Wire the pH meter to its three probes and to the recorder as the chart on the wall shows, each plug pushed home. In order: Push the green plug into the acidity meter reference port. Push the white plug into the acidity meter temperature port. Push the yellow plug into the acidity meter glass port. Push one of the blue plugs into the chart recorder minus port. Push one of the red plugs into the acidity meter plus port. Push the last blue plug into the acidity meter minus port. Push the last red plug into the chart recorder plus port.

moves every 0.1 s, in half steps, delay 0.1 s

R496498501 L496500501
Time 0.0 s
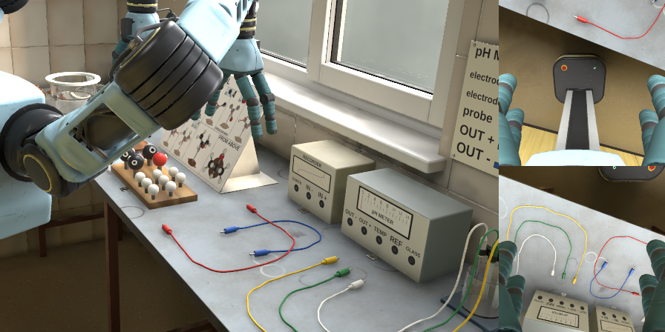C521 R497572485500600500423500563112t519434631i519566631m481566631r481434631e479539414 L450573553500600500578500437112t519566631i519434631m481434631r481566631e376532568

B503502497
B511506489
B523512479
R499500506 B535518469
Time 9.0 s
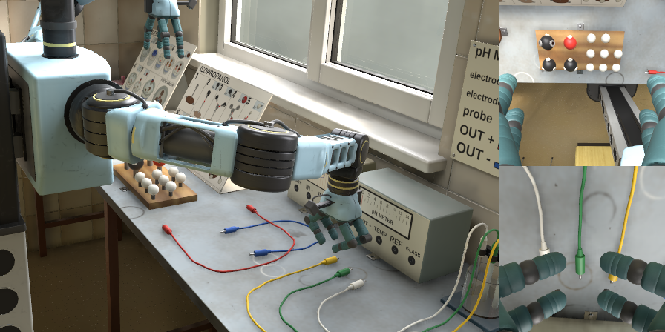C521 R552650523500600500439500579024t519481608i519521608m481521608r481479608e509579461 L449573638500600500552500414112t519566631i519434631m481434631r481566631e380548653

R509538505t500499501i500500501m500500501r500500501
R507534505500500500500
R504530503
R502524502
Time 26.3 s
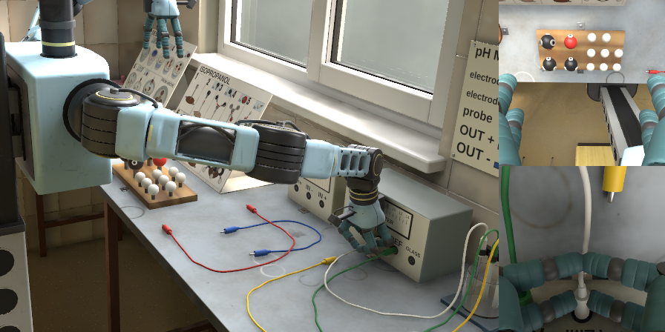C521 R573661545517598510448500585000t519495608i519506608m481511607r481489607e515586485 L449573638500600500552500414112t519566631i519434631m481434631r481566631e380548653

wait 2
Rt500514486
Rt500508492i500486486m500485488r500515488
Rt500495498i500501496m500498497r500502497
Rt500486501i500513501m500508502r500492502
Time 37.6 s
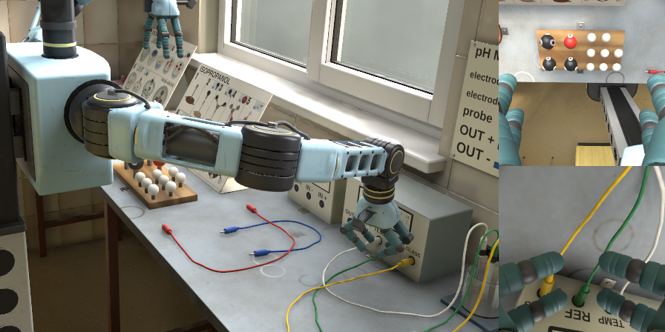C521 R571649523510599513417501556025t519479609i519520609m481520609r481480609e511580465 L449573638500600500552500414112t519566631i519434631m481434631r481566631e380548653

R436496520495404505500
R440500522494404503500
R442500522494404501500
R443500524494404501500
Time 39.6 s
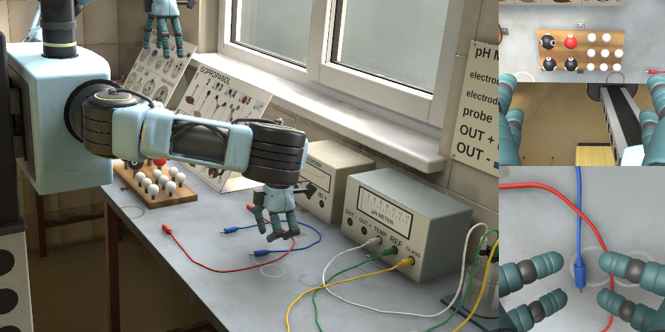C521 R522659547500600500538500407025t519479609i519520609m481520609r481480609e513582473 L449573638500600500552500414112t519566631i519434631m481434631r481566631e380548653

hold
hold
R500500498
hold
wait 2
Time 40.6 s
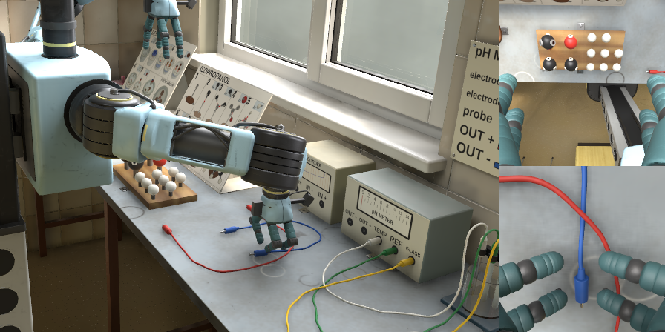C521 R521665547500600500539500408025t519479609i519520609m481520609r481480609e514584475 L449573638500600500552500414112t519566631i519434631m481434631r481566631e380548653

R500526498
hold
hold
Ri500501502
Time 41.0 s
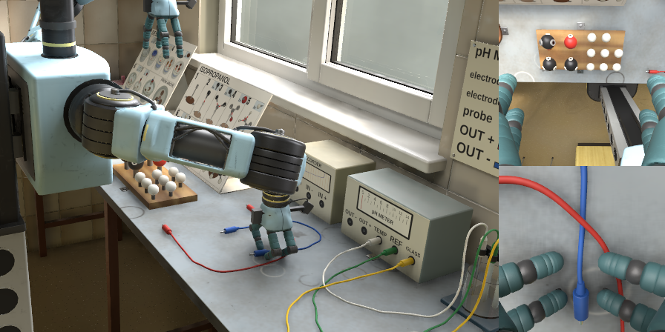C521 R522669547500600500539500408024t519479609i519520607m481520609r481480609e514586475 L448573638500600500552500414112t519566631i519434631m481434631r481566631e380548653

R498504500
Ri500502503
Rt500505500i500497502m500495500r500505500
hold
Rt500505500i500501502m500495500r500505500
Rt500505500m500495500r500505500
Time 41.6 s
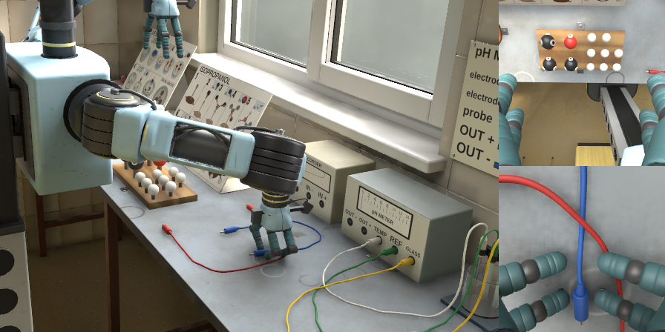C521 R522669547500600500539500408020t519483609i519518607m481517609r481483609e514586476 L449573638500600500552500414112t519566631i519434631m481434631r481566631e380548653

Rt500505500i500503502m500495500r500505500
Rt500505500m500495500r500505500
Rt500505500m500501500r500499500
Rt500505500m500501500r500499500
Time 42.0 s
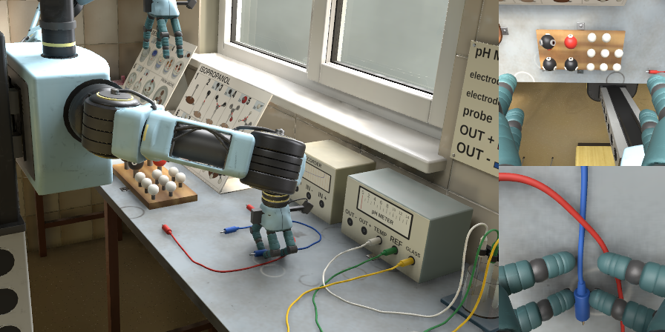C521 R521669547500600500539500408015t519488609i519519607m481513609r481487609e514586476 L449573638500600500552500414112t519566631i519434631m481434631r481566631e380548653

Rt500505500
Rt500505500
Rt500505500
Rt500505500
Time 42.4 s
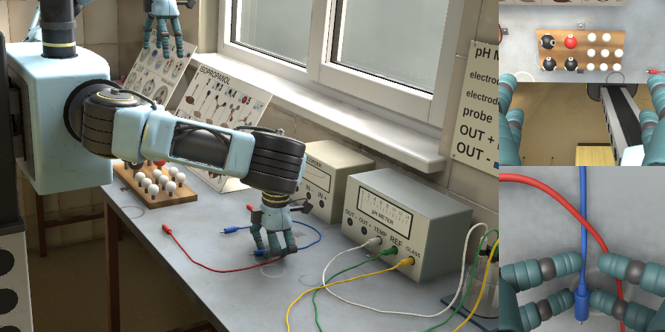C521 R521669547500600500539500408009t519494609i519519607m481514609r481486609e514586476 L449573638500600500552500414112t519566631i519434631m481434631r481566631e380548653

Rt500503498i500497500m500495497r500505497
Rt500508492i500486492m500485489r500515489
Rt500512487i500479484m500478480r500522480
Rt500512487i500480484m500477478r500523478
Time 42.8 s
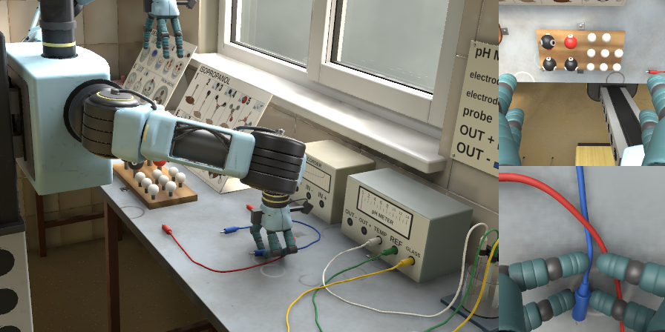C521 R522669547500600500539500408001t519499607i519516606m481513608r481488608e514586476 L449573638500600500552500414112t519566631i519434631m481434631r481566631e380548653

R498490498t500510490i500484487r500522479
R500472498
R502452502500512500500
R503436506498534500500t500511490i500484487
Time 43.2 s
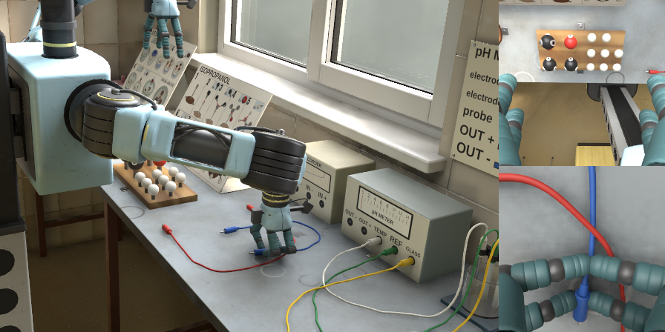C521 R521668547500600500539501408000t519501606i519512604m481512608r481489608e514586475 L449573638500600500552500414112t519566631i519434631m481434631r481566631e380548653

R504434516498554502500
R508440527499572504500r500522479
R509456535499580506500m500477479e508482533
R508468543501586506500i500483486e509486539
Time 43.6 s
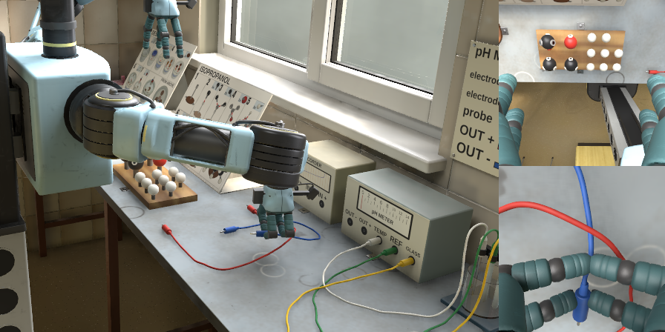C521 R522658549499600500514500401000t519501606i519512605m481512608r481489608e514583475 L449573638500600500552500414112t519566631i519434631m481434631r481566631e380548653

R508480545501588506500e507496539 Le500498500
R506490546503588506500m500477478e505504536
R502496546503588506500
R500500544502590504500t500512488
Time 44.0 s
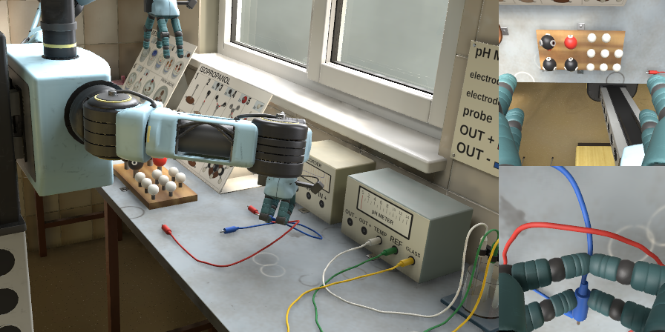C521 R524654557495600502465500406000t519501607i519512605m481511608r481489608e515582482 L449573638500600500552500414112t519566631i519434631m481434631r481566631e380548653

R500500546502590504500
R500500546504590503500
R498500547506590503500
R496500547506592501500
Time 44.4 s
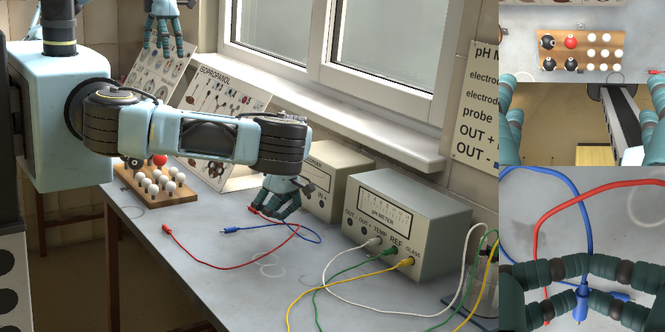C521 R524654565495600506423500436000t519501607i519512605m481511608r481489608e515583487 L449573638500600500552500414112t519566631i519434631m481434631r481566631e380547653

R495500551506592501500
R495500553506590501500e499502542
R495500555506590499500e499496542
R497502557506590499500
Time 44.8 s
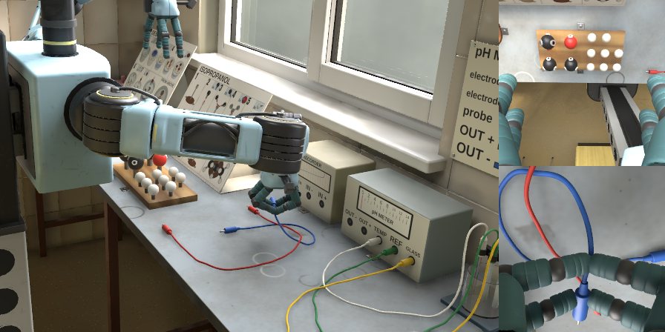C521 R524654573498599511401500484000t519501607i519512605m481511608r481489608e515584493 L449573638500600500552500414112t519566631i519434631m481434631r481566631e380547653

R502504558506590499500
R506506562508590497500
R512512563508588497500
R518518562505588495500
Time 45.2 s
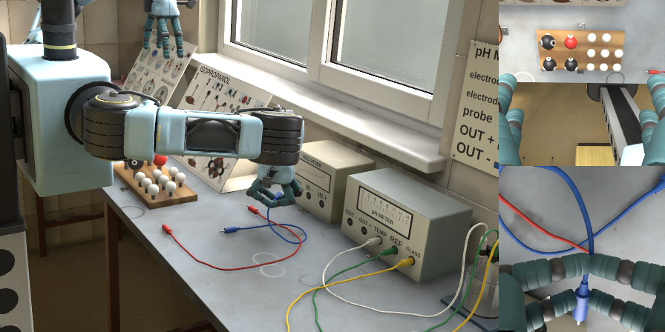C521 R524655584505599513406500535000t519501607i519512605m481511608r481489608e515584501 L449573638500600500552500414112t519566631i519434631m481434631r481566631e380549653

R526524557505584495500
R531528552505578495500
R534530542503560496500
R532528532504540498500
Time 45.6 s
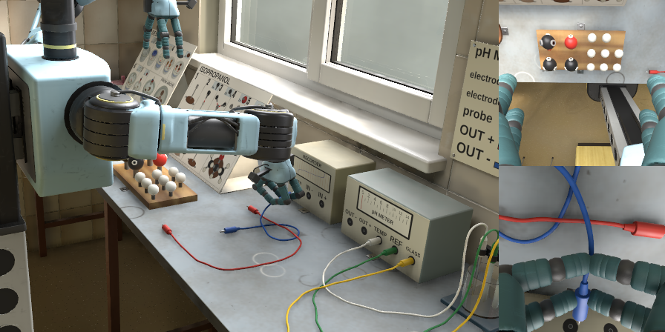C521 R528658594513598512434500575000t519501607i519512605m481511608r481489608e512587513 L449573638500600500552500414112t519566631i519434631m481434631r481566631e380548653

R527520519502522498500
R515510508r500523478
R506504501
hold
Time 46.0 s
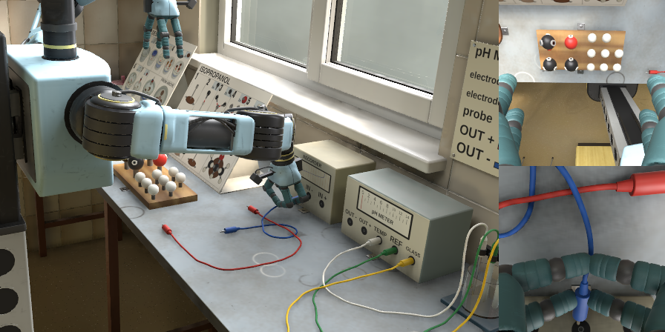C521 R533662599516598510449500586000t519501607i519512605m481511608r481489608e509589520 L449573639500600500552500414112t519566631i519434631m481434631r481566631e380549653

Rm500477477
Rr500523477
hold
hold
R499498496
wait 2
R499500496
hold
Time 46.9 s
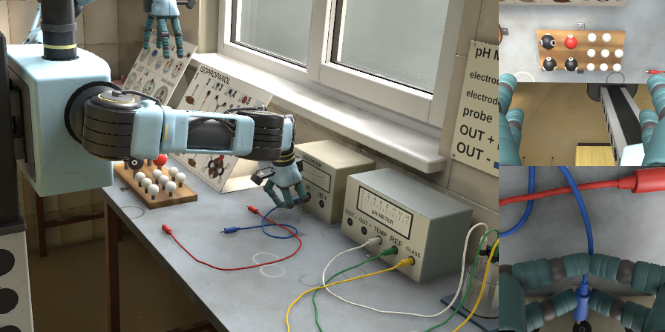C521 R533662598516598510449500586000t519501607i519512605m481511609r481489609e509590520 L449573638500600500552500414112t519566631i519434631m481434631r481566631e380549653

R502498500
R504496503
R505496507
R507496507
R507498507
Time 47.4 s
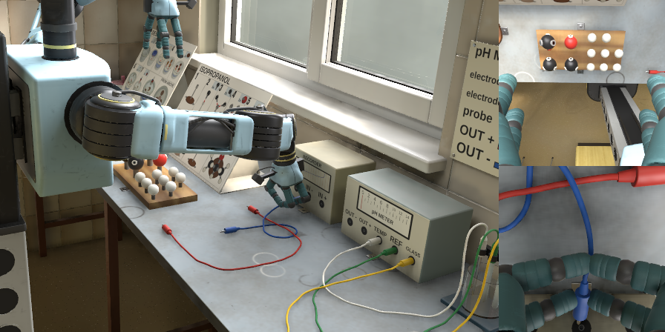C521 R534662599516598510449500586000t519501607i519512605m481511609r481489609e508590521 L449573638500600500552500414112t519566631i519434631m481434631r481566631e380549653

R509500505
R509502505
R508502503
R508498503
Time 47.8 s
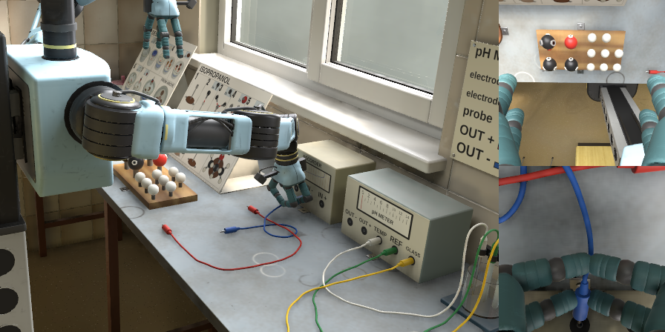C521 R536663601516598510449500586000t519501607i519512605m481511609r481489609e507590523 L449573638500600500552500414112t519566631i519434631m481434631r481566631e380549653

R510494501
R512490498
R514488498
R520490501
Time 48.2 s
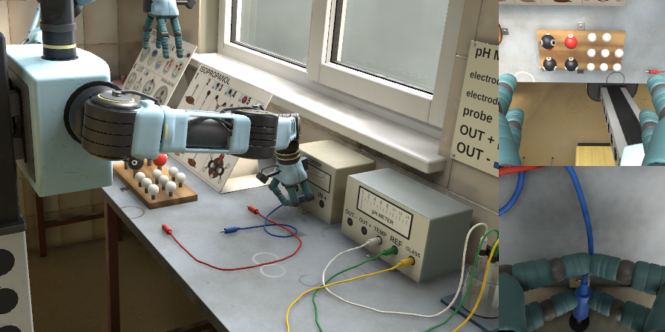C521 R537662601516598510448500586000t519501607i519512605m481512609r481489609e506590524 L448573638500600500552500414112t519566631i519434631m481434631r481566631e380549653

R525492505
R523496507
R527496507
R525498507
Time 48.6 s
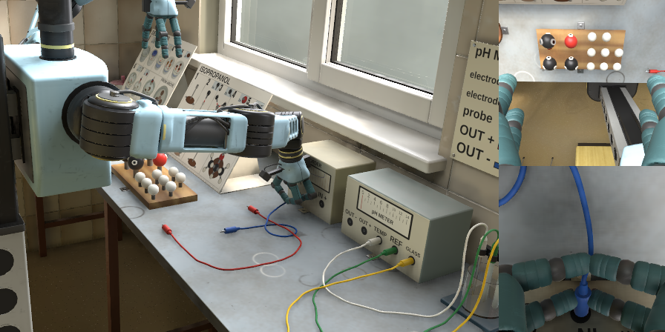C521 R538661602516598510448500586000t519501607i519512605m481511609r481489609e505590526 L448573638500600500552500414112t519566631i519434631m481434631r481566631e380548653

hold
R510498501
R504500498
R501500494
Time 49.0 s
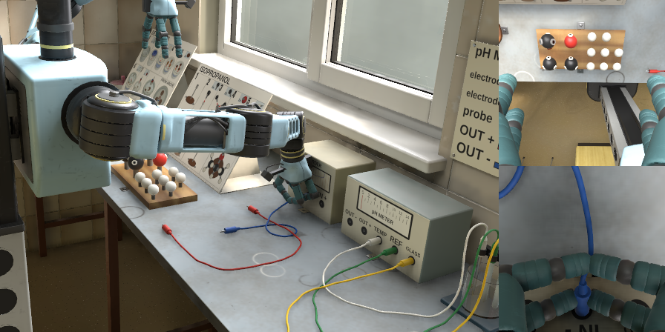C521 R539661602517598510448500586000t519501607i519512605m481511608r481489609e504591527 L448573638500600500552500414112t519566631i519434631m481434631r481566631e380548653

R497500494
R497500494
hold
hold
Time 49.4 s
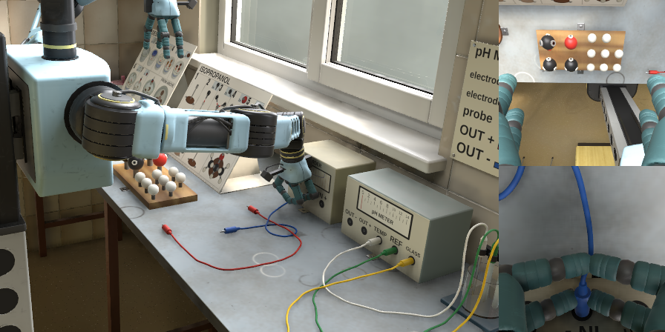C521 R539661602517598510448500586000t519501607i519512605m481511608r481489609e506590525 L449573639500600500552500414112t519566631i519434631m481434631r481566631e380548653

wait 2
Rm500477478
Rt500505493i500488491m500483485r500517484
Rt500490500i500499500m500496496r500503495
Rt500483502i500508504m500508501r500492500
Rt500483502i500511505m500509501r500490500
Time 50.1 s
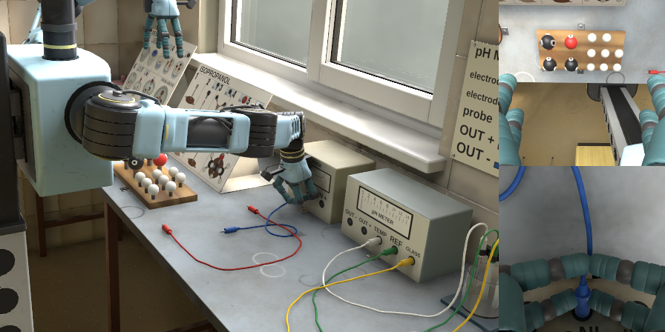C521 R539661602516598510448500586000t519499606i519511605m481512608r481489609e506590525 L449573639500600500552500414112t519566631i519434631m481434631r481566631e380549653

Rt500484502i500510504m500510501r500490501
R499498496t500492501i500505502m500505501r500494501
Rm500502500r500498500
R498496496t500501500m500499500
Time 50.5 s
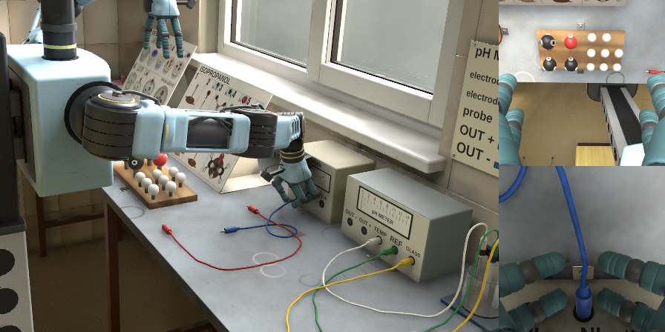C521 R539661602516598510449500586025t519479609i519520609m481521609r481479609e506590525 L449573638500600500552500414112t519566631i519434631m481434631r481566631e380549653

R491482493t500501500r500501500
R485468490500498500500
R474454483500486502500
R465450478499470504500
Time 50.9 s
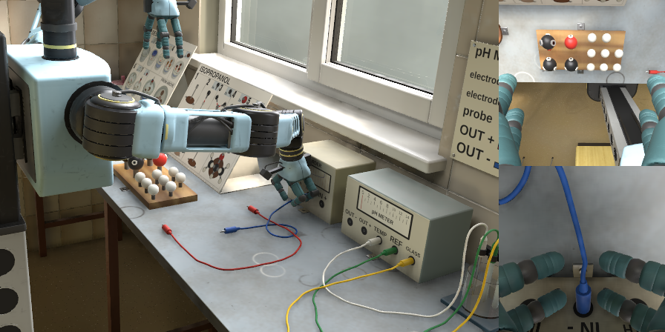C521 R538659601517598510449500586025t519480609i519521609m481521609r481479609e507589524 L449573639500600500552500414112t519566631i519434631m481434631r481566631e380549653

R458456475497446504500
R454466474493424507500
R455478478491410507500
R457488479489404507500
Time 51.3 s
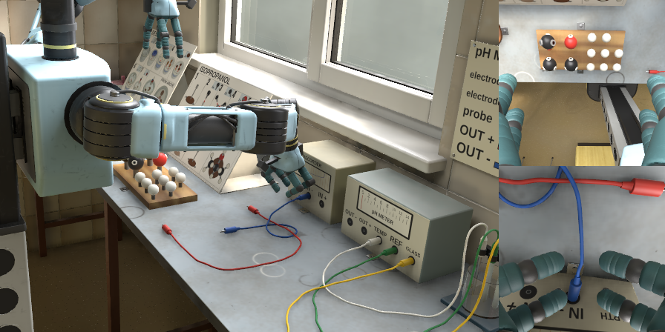C521 R532652598512599512429500570025t519480609i519521609m481520609r481479609e511585517 L449573638500600500552500414112t519566631i519434631m481434631r481566631e380549653

R461498483489404506500
R462504485489402506500
R464508489488402504500
R464512490488402502500
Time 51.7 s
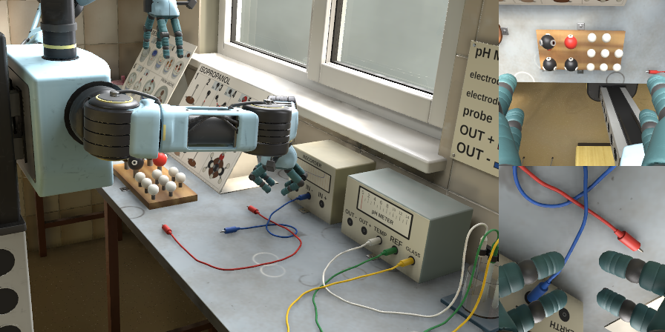C521 R525651595503600509402501522025t519480609i519521609m481520609r481480609e511585515 L449573638500600500552500414112t519566631i519434631m481434631r481566631e380549653

R465516492490404499500
R465522494490408497500
R467530496492422497500
R471538498494438497500
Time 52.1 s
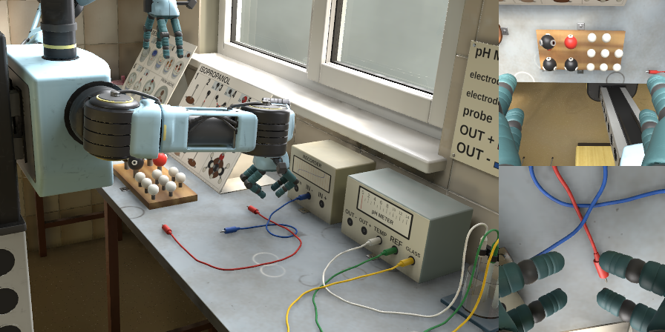C521 R519654594499600503406500467025t519480609i519521609m481520609r481480609e510586517 L449573638500600500552500414112t519566631i519434631m481434631r481566631e380549653

R480542499496462499500
R488540498
R496528497500494500500
hold
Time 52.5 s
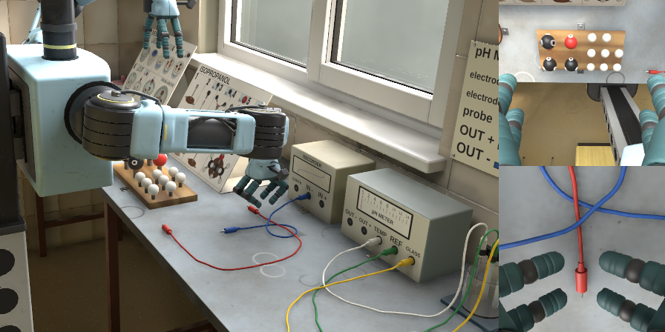C521 R516660594500600500419500442025t519480609i519521609m481520609r481480609e509589519 L449573638500600500552500414112t519566631i519434631m481434631r481566631e380549653

hold
hold
hold
R500516500
R500532502
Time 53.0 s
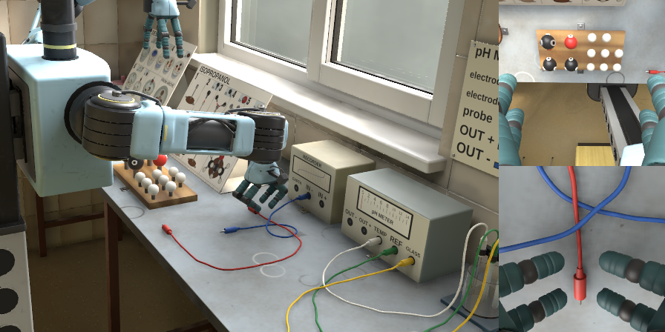C521 R515662594500600500419500441025t519480609i519521609m481520609r481480609e509590519 L449573638500600500552500414112t519566631i519434631m481434631r481566631e380549653

R498540502
R498538502
R498526500
hold
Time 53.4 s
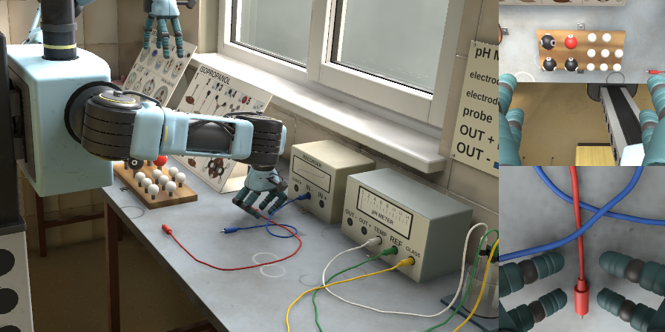C521 R515668594500600500419500441025t519480609i519521609m481520609r481480609e508592521 L449573639500600500552500414112t519566631i519434631m481434631r481566631e380549653

hold
hold
Rm500501500
hold
Rt500505500i500495500m500495500r500505500
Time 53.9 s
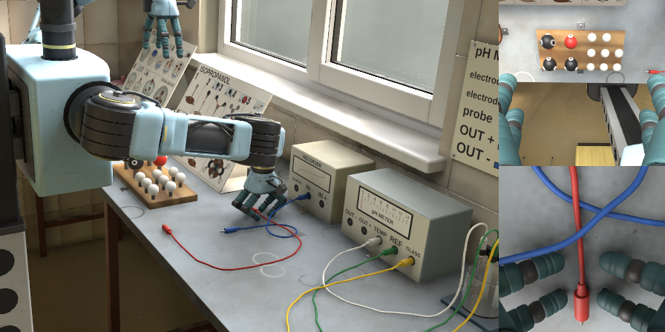C521 R515669594500600500419500441024t519480609i519521609m481520609r481480609e507593521 L448573638500600500552500414112t519566631i519434631m481434631r481566631e380549653

hold
hold
Rt500504501i500496501m500496501r500504501
Rt500504501i500496501m500496501r500504501
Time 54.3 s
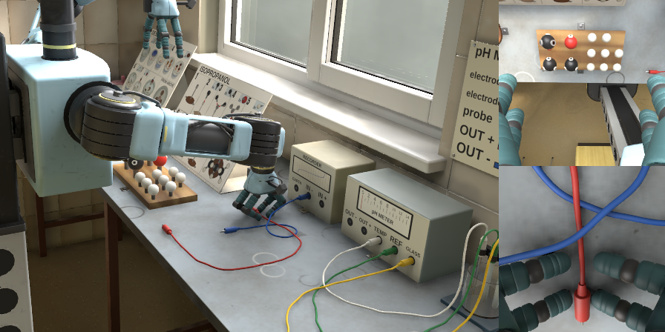C521 R515669595500600500419500441015t519485608i519516608m481515608r481485608e507593521 L449573638500600500552500414112t519566631i519434631m481434631r481566631e380549653

Rt500504501i500496501m500496501r500504501
Rt500504501i500496501m500501501r500499501
Rt500505500i500495500
Rt500505500i500495500
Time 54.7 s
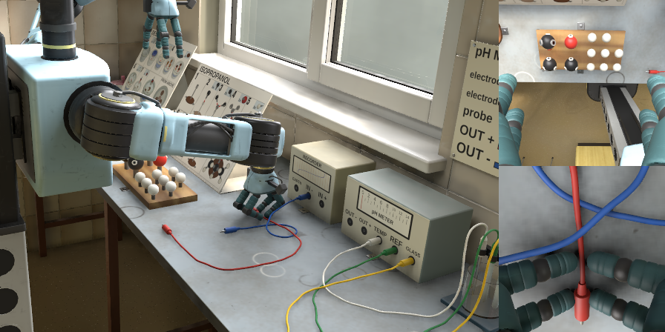C521 R515669595500600500419500441005t519490609i519511609m481514609r481487609e507593521 L448573638500600500552500414112t519566631i519434631m481434631r481566631e380549653

Rt500505500i500495500
Rt500505500i500495500
Rt500503500i500497500
Rt500506495i500491493m500490494r500510494
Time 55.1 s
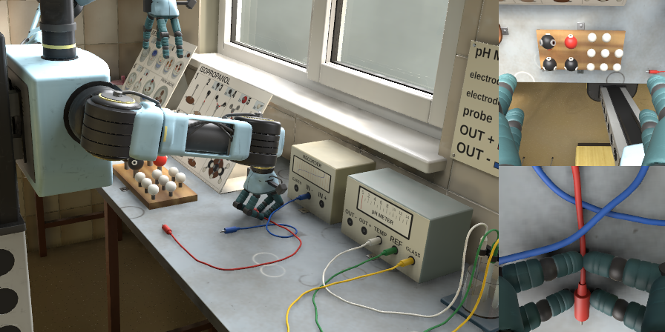C521 R515669595500600500419500441000t519494609i519508609m481514609r481486609e507593521 L448573638500600500552500414112t519566631i519434631m481434631r481566631e380549653

Rt500511489i500482484m500481485r500519485
Rt500515485i500478476m500477478r500523478
hold
R499492496i500480479m500479480r500521480e500490500
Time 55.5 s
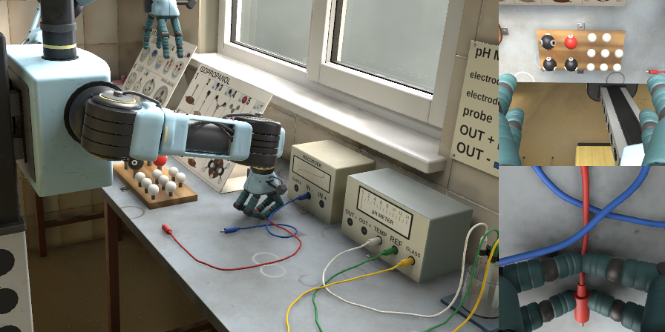C521 R515669595500600500419500441000t519496608i519506607m481511607r481489607e507593521 L449573638500600500552500414112t519566631i519434631m481434631r481566631e380549653

R499474496
R503448492502508500500
R510426481502522500500
R522422465504538501500
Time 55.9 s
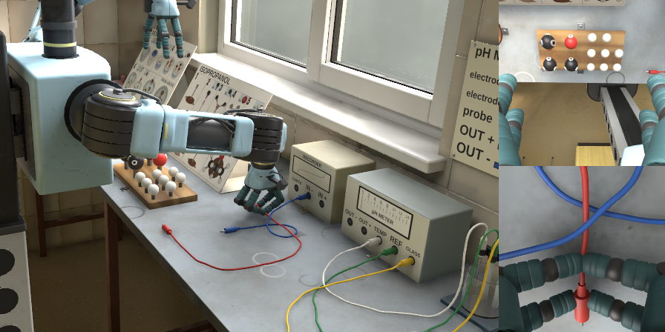C521 R516664594500600501418500443000t519496607i519506607m481511607r481489607e508591520 L449573639500600500552500414112t519566631i519434631m481434631r481566631e380548653

R537434447504550503500
R550454433506558503500
R557476424506564503500
R557490424506568503500
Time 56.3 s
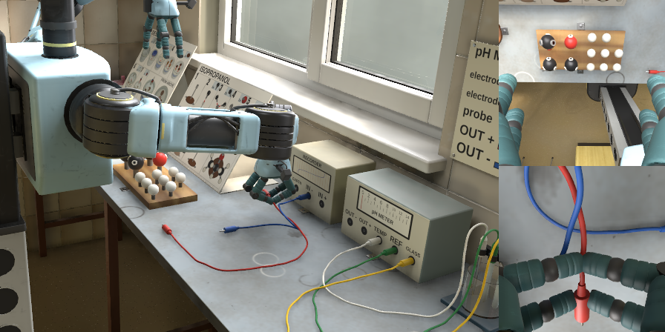C521 R522654586500600504405501469000t519496607i519506607m481511607r481489607e513585510 L449573638500600500552500414112t519566631i519434631m481434631r481566631e380548653

R557496426506568501500
R555500428508570501500
R553500431508570499500
R555502430508570499500
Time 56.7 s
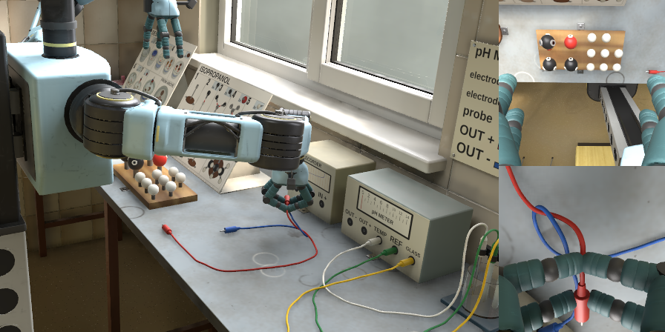C521 R532654574501600508400500509000t519496607i519506607m481511607r481489607e515585497 L449573638500600500552500414112t519566631i519434631m481434631r481566631e380548653

R556500432506570497500
R556500434506570497500
R558500434507570495500
R560504434507568495500
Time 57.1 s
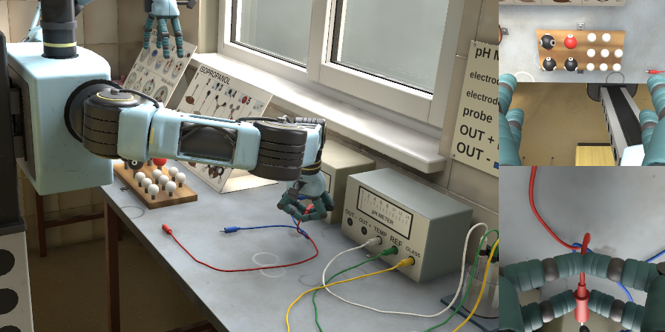C521 R542654563506599511412500548000t519496607i519506607m481511607r481489607e515585486 L449573638500600500552500414112t519566631i519434631m481434631r481566631e380548653

R564508435505566495500
R567518445503560496500e495500478
R570530461503554496500
R562538478503542496500
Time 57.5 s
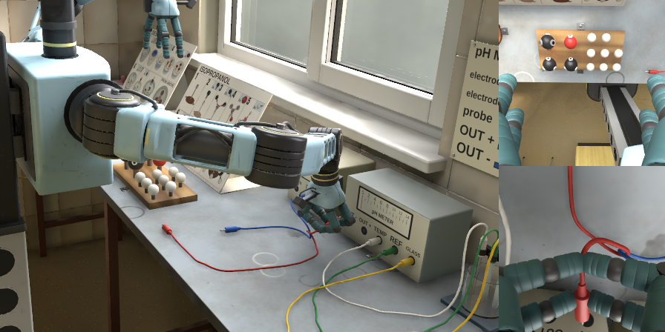C521 R553656553513599511436500577000t519496607i519506607m481511607r481489607e514585479 L449573638500600500552500414112t519566631i519434631m481434631r481566631e380548653

R548540494501528496500
R529530502
R513518504
R504506501
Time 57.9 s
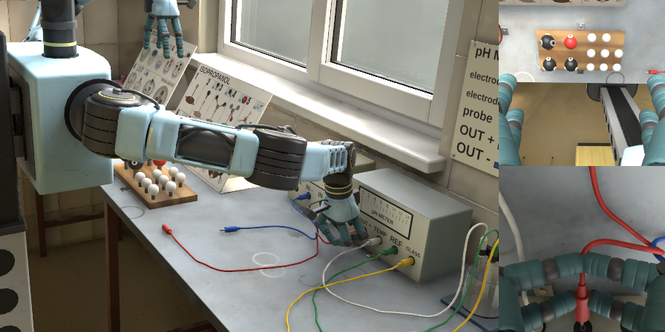C521 R561662552516598509449500586000t519496607i519506607m481511607r481489607e515587482 L449573638500600500552500414112t519566631i519434631m481434631r481566631e380548653

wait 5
R498498500
hold
hold
hold
